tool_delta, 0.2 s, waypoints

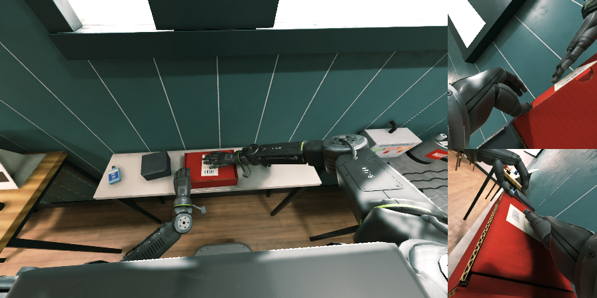R -20 643 363, -30 95 6, -93 -31 18, 24, tips 46 87 63, 22 119 84, 4 128 86, -15 122 82, -33 103 71. L -155 592 304, -7 50 86, 5 86 -50, 23, tips 13 -22 104, 17 -58 105, 3 -57 105, -10 -58 102, -23 -60 92. Base. Head -4 53. Camera 1493, 0 80 60, 100 0 0

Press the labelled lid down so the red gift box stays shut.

R496492509500499500499t500500500i501502496m500500500r500500500 L500504502500500500517t502516501m500500500r500500500l500500500 E500499
